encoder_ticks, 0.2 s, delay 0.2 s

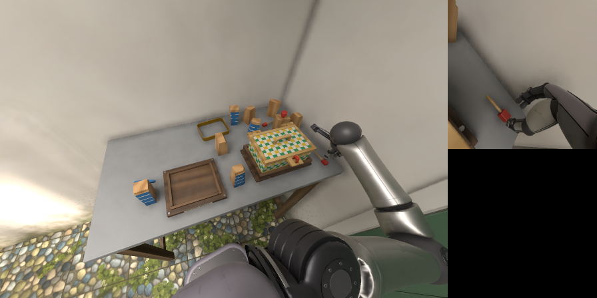R joints 125 124 70 115 -141 -99 77, 251 -570 857, 3 0 -100, -5 -100 0, 30, tips 13 18 105, 20 61 106, 5 60 105, -9 34 55. Torso joints 669. Base. Head -26 51. Camera 118 -36 1336, 57 -27 -78, -43 -90 0
3467,3463,2848,3359,449,919,2922,30,13,18,105,20,61,106,5,60,105,-9,34,55,669,0,0,2048,1757,2631

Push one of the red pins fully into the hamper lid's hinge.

3466,3472,2830,3357,436,926,2944,30,13,17,105,20,61,106,5,60,105,-9,34,55,669,0,0,2048,1757,2631
